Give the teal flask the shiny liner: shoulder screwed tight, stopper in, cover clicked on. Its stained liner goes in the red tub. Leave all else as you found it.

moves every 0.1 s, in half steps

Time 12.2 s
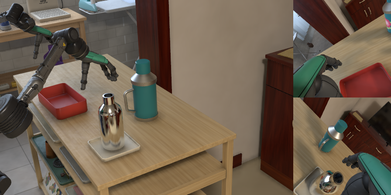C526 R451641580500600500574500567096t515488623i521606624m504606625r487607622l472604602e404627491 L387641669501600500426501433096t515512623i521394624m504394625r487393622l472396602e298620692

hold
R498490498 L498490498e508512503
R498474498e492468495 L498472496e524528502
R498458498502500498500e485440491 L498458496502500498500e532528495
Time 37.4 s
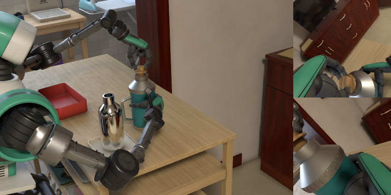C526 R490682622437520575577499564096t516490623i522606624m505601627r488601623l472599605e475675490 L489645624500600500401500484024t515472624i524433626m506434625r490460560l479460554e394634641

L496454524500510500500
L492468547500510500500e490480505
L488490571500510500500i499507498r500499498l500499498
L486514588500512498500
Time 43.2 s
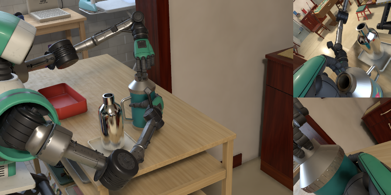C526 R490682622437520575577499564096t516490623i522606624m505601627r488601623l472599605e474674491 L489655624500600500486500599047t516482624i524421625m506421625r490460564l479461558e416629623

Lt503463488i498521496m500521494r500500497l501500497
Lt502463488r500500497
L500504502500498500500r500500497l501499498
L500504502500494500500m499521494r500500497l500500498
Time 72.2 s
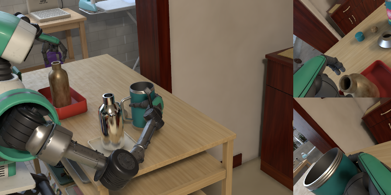C526 R490682622437520575576499564096t516490623i522606624m505601627r488601622l472599605e474675491 L391653679500600500411500454056t515488624i524418625m506417625r490459560l478460554e311647628

L527472463500514500500r500502504e511494513
L541480444500518500500l501501504e515494515
L554484427500522500500r500501503l500500502e511488513
L561486416500524500500r500500502e516484517
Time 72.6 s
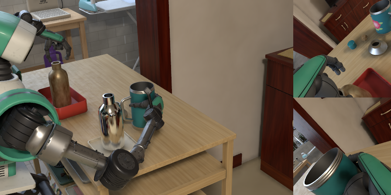C526 R490682622437520575576499564096t516490623i522606624m505601627r488601623l472599605e474675491 L399648667500600501406500467056t515489624i524418625m506417625r490461564l479461559e313645631

L565490412498524500500
L565490414498524500500r500499501
Rt497529502 L565492414498526500500
L565494414500526500500
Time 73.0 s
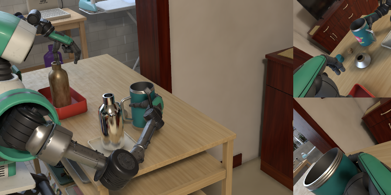C526 R490682622437520575576499564096t516490623i522606624m505601627r488601622l472599605e474675491 L413646648500600500401500485056t515489624i524418625m506417625r490460566l479461559e318639635

L565496412500524500500
L565496412498524498500
L567496414498526498500
L567496414498526500500
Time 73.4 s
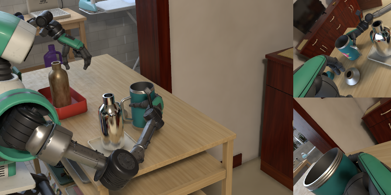C526 R490682622437520575576499564096t516490623i522606624m505601627r488601622l472599605e474675491 L426645629500600500400500504056t515489624i524418625m506417625r490460566l479461559e327629641

L565496412500526500500
L565498414500524498500e562440517
L567500414498524498500
L567498414498526498500
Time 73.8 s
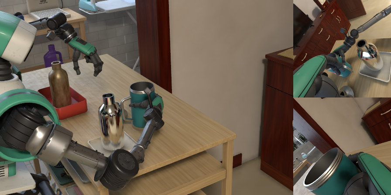C526 R490682622437520575576499564096t516490623i522606624m505601627r488601622l472599605e474675491 L439644612499600501402499520056t515489624i524418625m506417625r490460566l479461559e341615645

L567500414498526498500
L567502414500524498500e588448496
L563504418500524498500e587452488
L558504425498522498500e581462485
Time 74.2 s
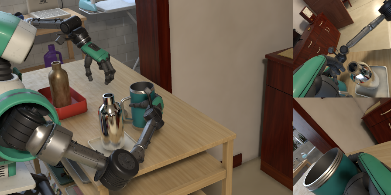C526 R490682622437520575576499564096t516490623i522606624m505601627r488601622l472599605e475675490 L454644591499600501409499541056t515489624i524418625m506417625r490460566l479461559e361604644

L545506444498516498500
L531506463498510498500
L517504482498506498500
L506502495500502498500
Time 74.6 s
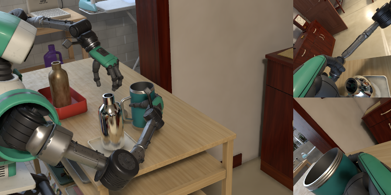C526 R490682622437520575576499564096t516490623i522606624m505601627r488601622l472599605e475675490 L461646581499600500413499549056t515489624i524418625m506417625r490460566l479461559e371601641

hold
hold
L500514502
L500530502
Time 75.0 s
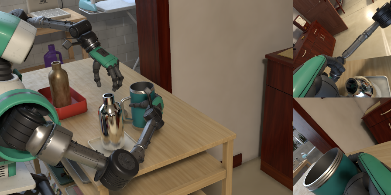C526 R490682622437520575576499564096t516490623i522606624m505601627r488601622l472599605e475675490 L461646581500600500413500549056t515489624i524418625m506417625r490460566l479461559e371601642

L498540502
L498544504t500497500i500503500m500503500
L500540504t500491500i500508500m500508500
L500532502t500488500i500512500m500512500
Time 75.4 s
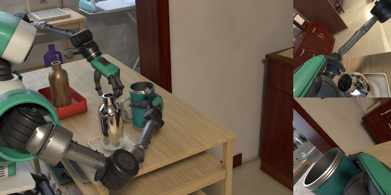C526 R490682622437520575576499564096t516490623i522606624m505601627r488601622l472599605e475675490 L461656582500600500413500549050t515486624i524421625m506421625r490460566l479461559e371604643

Rt496529502i500473505r501493501 L500518500t500489500i500512500m500512500
Lt500499500i500501500m500501500
Lt501491498i499503499m500502498r500500499l500500499
Lt502480495i498508498m500506497r500500497l501500497
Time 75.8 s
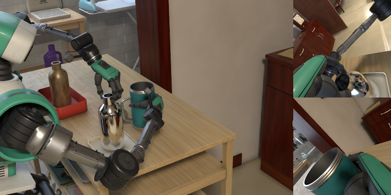C526 R490682622437520575576500564096t516490623i522606624m505601627r489601622l472599605e475675490 L461658582500600500413500549036t515479624i524427625m506428625r490460565l478461559e372605643

Lt502476493i498512497m500511496
Lt502478494r500500497
L502496502t502480495i499513497m500511497r500500497l500500498e498492498
L502486502t501485497i499511498m500508498l500500498
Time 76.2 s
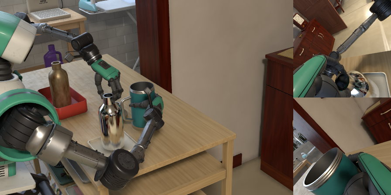C526 R490682622437520575576500564096t516490623i523606624m505601627r489601622l472599605e475674490 L461658582500600500413500549034t515478624i524428625m506429625r490460561l479461556e372605643

L500470500500498500500i499510498r500500497l500499498
L500444500500494500500t501481496i499511498m500509498r500500497l501499498
L502420504500490500500t502478494i499512497m500510497l500499498
L507404509500486500500t502475493i498513497m499511497r500499498l500499498e495466484
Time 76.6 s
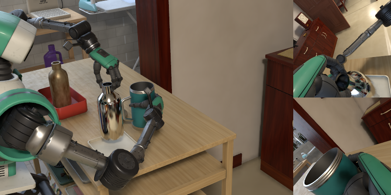C526 R490682622437520575576500564096t516490623i523606624m505601627r489601622l472599605e474674490 L461645583500600500410500544034t515478624i524428625m507429625r491460558l479459553e371601642

L514398517500486500500i498513497e498462482
L520398526500486500500r499499499l500499498e504466482
L525402534500486500500r499499499e508470481
L530410546500486500500e515476483
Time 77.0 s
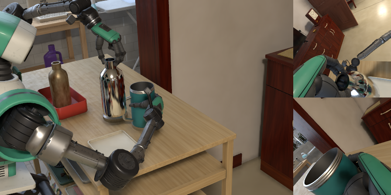C526 R490682622437520575577500564096t516490623i523606624m505601627r489601622l472599605e475675490 L466623589500600500406500534034t515478624i524428625m505429625r490459557l478458551e371594638

L537416553500486500500e521476482
L544426562500486500500r500499499e526480482
L548436570502486500500e532484481
L553450578502486500500e538488481
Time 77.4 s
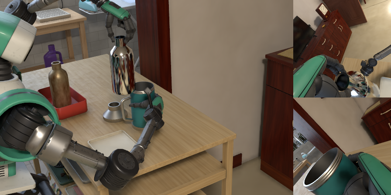C526 R490682622437520575576500564096t516490623i523606624m505601627r489601622l472599605e474674491 L476608604500600500403500524034t515478624i524428625m505429625r490458556l478458551e377590634

L555462579502486498500e540492480
L555482581500486498500e543500484
L553500578500486498500e541504486
L539520557502488500500e526512496
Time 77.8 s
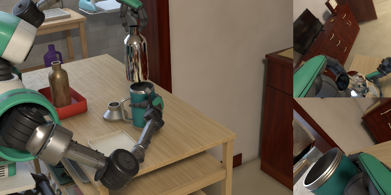C526 R490682622437520575576500564096t516490623i523606624m505601627r489601622l472599605e475674491 L487606620500600499401500514034t515478624i524428625m505429625r490458556l478458551e386589630

L523536534502490500500e510514505
L512540517502490498500
L503542506500492498500
L500538500500492500500
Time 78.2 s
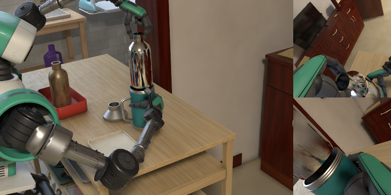C526 R490682622437520575576500564096t516490623i523606624m505601627r489601622l472599605e475674490 L489615623500600500400500508034t515478624i524428625m505429625r490458556l478458551e387592632

L500534500500492500500
L500536500500494500500
L500544500500492500500
L500558500500488500500e487508509
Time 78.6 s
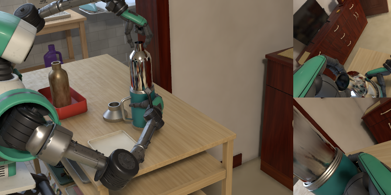C526 R490682622437520575576500564096t516490623i523606624m505601627r489601622l472599605e475674491 L489623623500600500400500503034t515478624i524428625m505429625r490458556l478458551e385595634

Rt497529502i498473505r499493501 L500572500500486500500e487508509
L500580502500484500500e489512511
L500584502500482500500e493514511
L498584500500482500500e497512508
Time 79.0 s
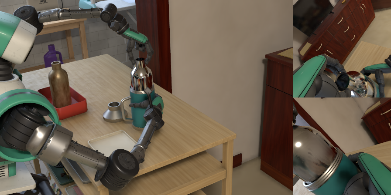C526 R490682622437520575576499564096t516490623i522606624m505601627r488601622l472599605e475675490 L490642623500600500401500489034t515478624i524428625m505429625r490458556l478458551e382597637

L498580500500484500500e499514508
L500562500500490500500e503512506
L500544500500494500500e504510504
L500528500e504506502
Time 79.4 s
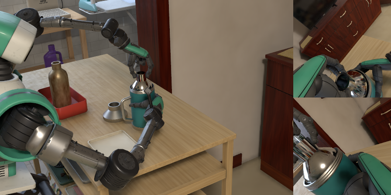C526 R490682622437520575576499564096t516490623i522606624m505601627r488601622l472599605e474675490 L489655623500600500402500482034t515478624i524428625m505429625r490458556l478458551e383600638

L500518500t500482496i499510498m500508498r500499500e504502500
L500508500t500494499i500503499m500503499r500499500
Lt500501500i500499500m500499500r500501500
Lm500499500r500501500
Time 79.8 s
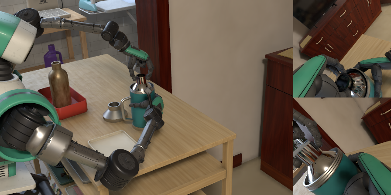C526 R490682622437520575576499564096t516490623i522606624m505601627r488601622l472599605e475675490 L489657623500600500402500482037t515480624i524427625m505428625r490458556l478458551e383600638

Lt500501500i500498500m500498500
Lt500501500i500498500m500498500
Lt500501500
L500498502t500502500i500498500m500498500
L500482500500496500500t500508500i500492500m500492500r500502502l500501501
L500466500500492500500t500511500i500489500m500489500r500501506l500502505
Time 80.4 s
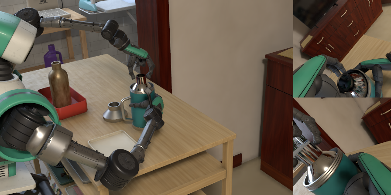C526 R490682622437520575576499564096t516490623i522606624m505601627r488601622l472599605e475675490 L489654623500600500402500480049t515485624i524420625m506421626r490459557l478459551e383600638

L494458503500488500500r500501505l500501504
L487460509500486500500i500496500m501495500l501501506
L466468523500482500500r500500502
L443480535500480502500r500500502l501501504e445492511
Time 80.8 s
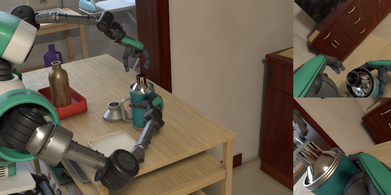C526 R490682622437520575576499565096t516490623i522606624m505601627r488601622l472599605e475675491 L484646627500600500405500468063t515492624i524414625m506414625r490460562l479461558e379597638

L426498547500478502500r500500502l500500502e431500516
L420518551500474500500r500500502
L424540549500474500500r500500502l500500501e432540526
L432556544500474502500r500500502e442546523
